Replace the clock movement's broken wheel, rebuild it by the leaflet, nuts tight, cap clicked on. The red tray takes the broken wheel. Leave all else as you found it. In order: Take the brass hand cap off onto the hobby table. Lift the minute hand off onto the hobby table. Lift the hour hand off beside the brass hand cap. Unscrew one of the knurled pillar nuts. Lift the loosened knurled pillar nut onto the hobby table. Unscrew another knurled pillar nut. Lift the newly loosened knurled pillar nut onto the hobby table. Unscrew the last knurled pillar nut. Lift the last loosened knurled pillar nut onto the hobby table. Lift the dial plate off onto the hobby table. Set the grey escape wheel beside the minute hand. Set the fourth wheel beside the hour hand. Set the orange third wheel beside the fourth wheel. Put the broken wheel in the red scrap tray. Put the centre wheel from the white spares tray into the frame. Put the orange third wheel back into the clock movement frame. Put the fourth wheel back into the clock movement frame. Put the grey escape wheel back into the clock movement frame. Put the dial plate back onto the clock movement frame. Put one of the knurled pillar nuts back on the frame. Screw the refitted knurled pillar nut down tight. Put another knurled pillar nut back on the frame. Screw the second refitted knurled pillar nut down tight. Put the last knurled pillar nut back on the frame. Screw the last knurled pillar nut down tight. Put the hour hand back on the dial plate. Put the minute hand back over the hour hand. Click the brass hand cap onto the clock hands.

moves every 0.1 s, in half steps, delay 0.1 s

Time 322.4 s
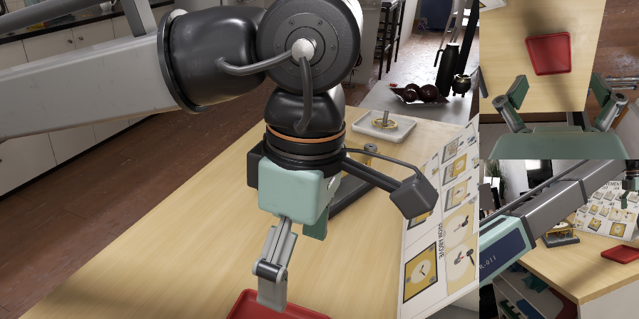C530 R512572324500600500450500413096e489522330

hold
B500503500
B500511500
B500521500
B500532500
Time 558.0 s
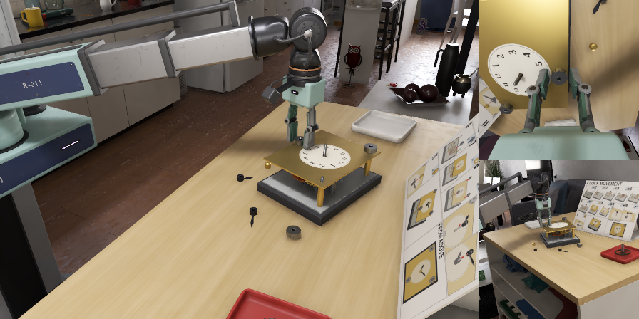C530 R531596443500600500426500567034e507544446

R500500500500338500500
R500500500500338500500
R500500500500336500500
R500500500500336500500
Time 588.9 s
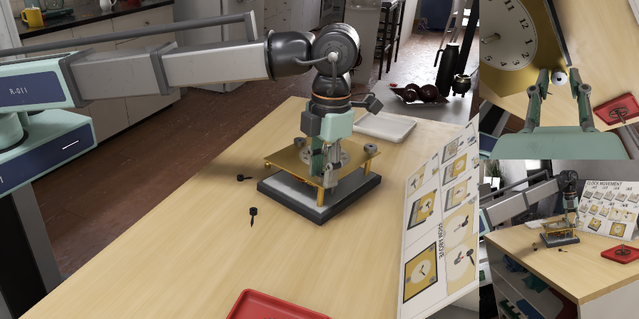C530 R537597406500600500552500414034e513544413

R500500500500336500500
R500500500500346500466
R500500500500388500500
R500500500500436500500
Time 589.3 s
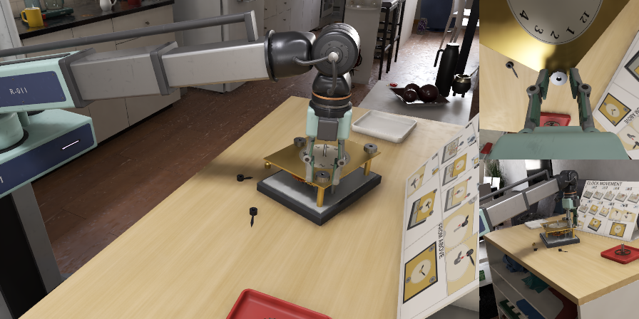C530 R537597406500600500599500486034e513544413

hold
hold
hold
R500500500499508498500
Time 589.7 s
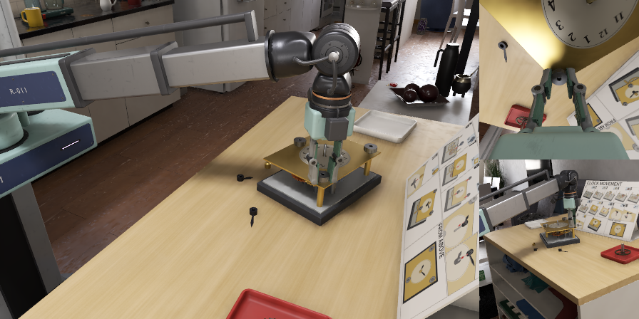C530 R537597406500600500599500514023e513544413

R500500500499550498500
R500500500500598500500
R500500500500634500500
R500500500500652500500
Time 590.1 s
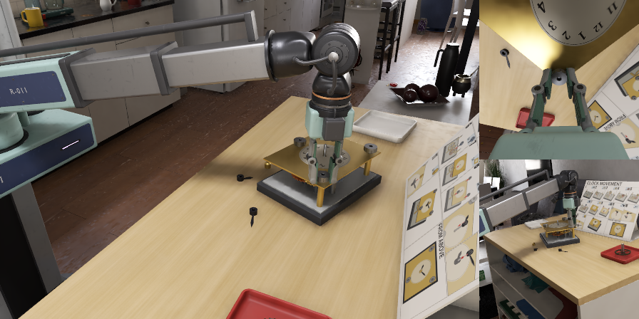C530 R537597406500600500600500493023e513544413

R500500500500660500500
R500500500500662500500
R500500500498662501500
R500500500498662501500
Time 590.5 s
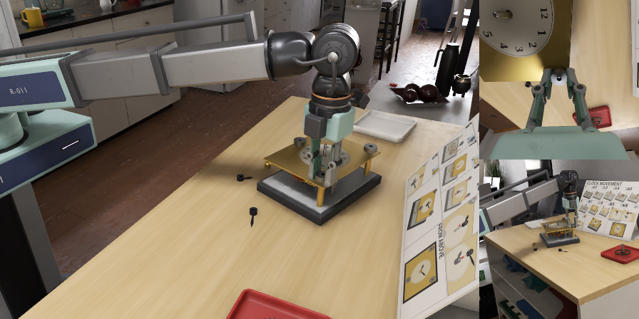C530 R536597406500600500560500420023e513544413

R500500500500662500500
R500500500500664500500
R500500500500664500500
R500500500500664500500
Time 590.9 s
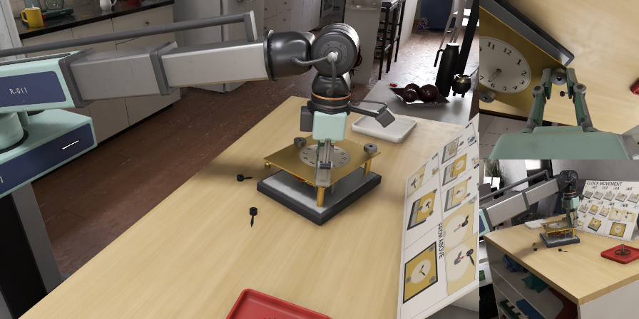C530 R536597406500600500475500403023e513544414

R500500500500662500500
R500500500500662500500
R500500500500662500500
R500500500500662500500
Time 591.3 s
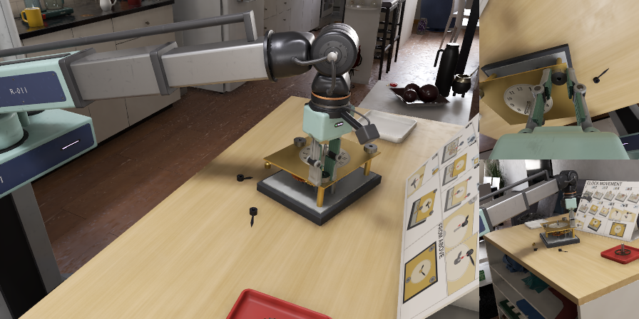C530 R537597406500600500409500459023e513544414

R500500500500664500500
R500500500500664500500
R500500500500664500500
R500500500500662500500
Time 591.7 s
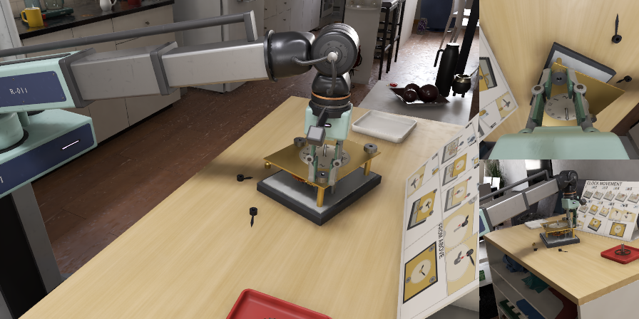C530 R537597406500600500411500546023e513544414

R500500500500662500500
R500500500500654500511
R500500500500614500500
hold
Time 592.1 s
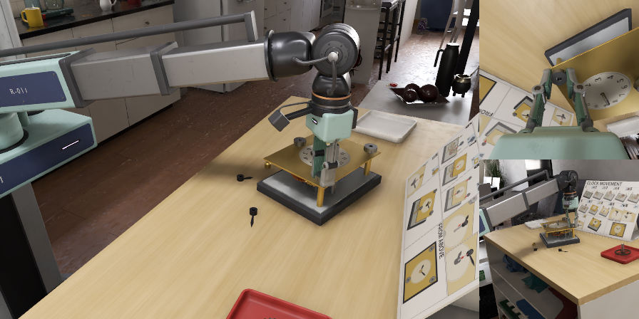C530 R537597406500600500480500598023e513544414

hold
hold
hold
hold
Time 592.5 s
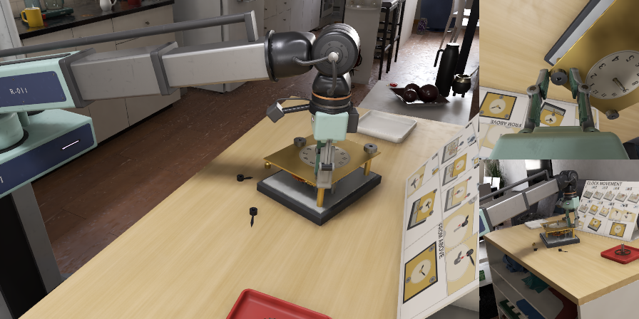C530 R537597406500600500508500600034e513544414

hold
R500500500500450500500
R500500500500400500500
R500500500500362500500
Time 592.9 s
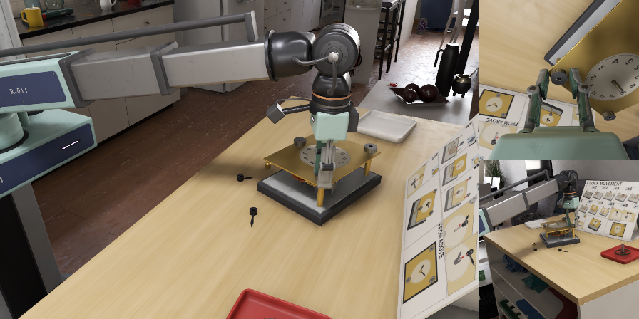C530 R537597406500600500496500600034e513544414

R500500500500346500500
R500500500500340500500
R500500500500338500500
R500500500500338500500
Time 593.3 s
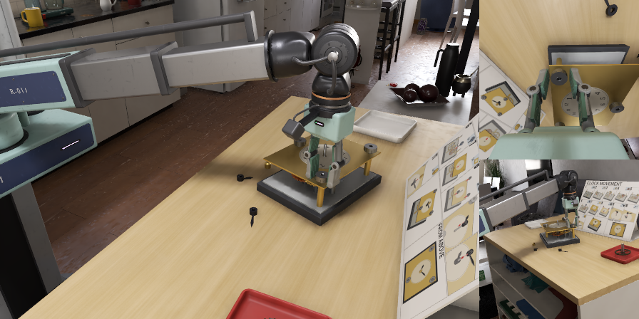C530 R537597406500600500423500564034e513544414

R500500500500338500500
R500500500500338500500
R500500500501338502500
R500500500501338502500
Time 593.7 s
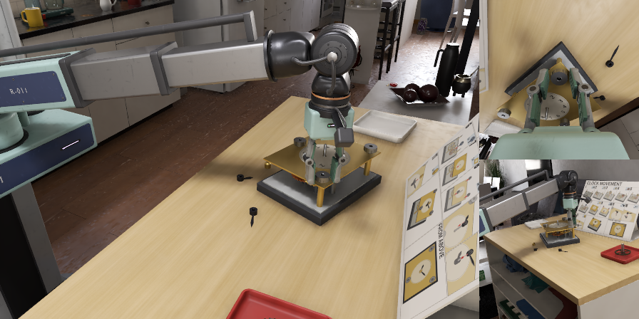C530 R537597406500600500400500491034e513544414

R500500500500336500500
R500500500500336500500
R500500500500336500500
R500500500500338500500
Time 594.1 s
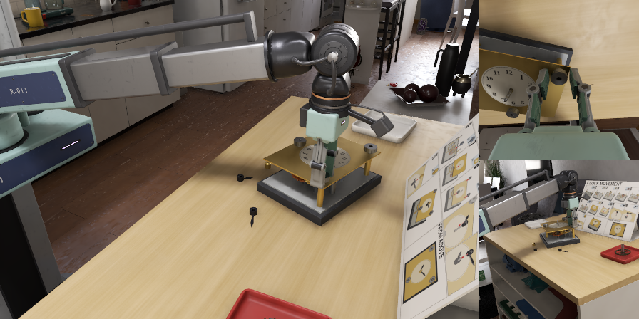C530 R536597406500600500455500411034e513544414

R500500500500338500500
R500500500500338500500
R500500500500338500500
R500500500500338500500
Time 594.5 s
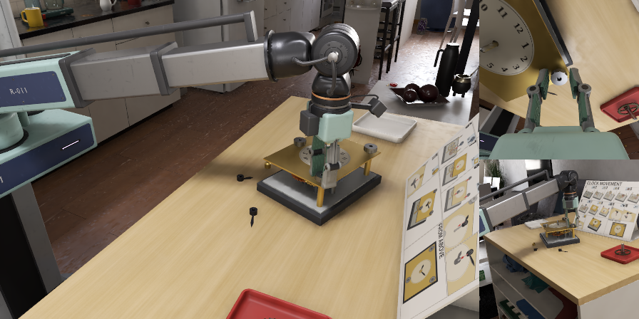C530 R537597406500600500542500409034e513544414

R500500500500338500500
R500500500500336500500
R500500500500344500466
R500500500500386500500
